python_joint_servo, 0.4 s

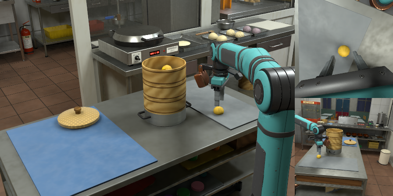R joints 31 -5 106 0 79 -58, 526 -281 72, 0 0 -100, -44 90 0, 56. Base. Camera -434 774 736, 75 -52 -42, -59 -81 -4
arm.servo_j([0.545, -0.085, 1.845, 0.002, 1.382, -1.006])
arm.gripper.move(0.056)
base.move(0.000, 0.000, 0.000)

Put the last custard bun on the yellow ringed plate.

arm.servo_j([0.545, -0.072, 1.916, 0.002, 1.300, -1.006])
arm.gripper.move(0.050)
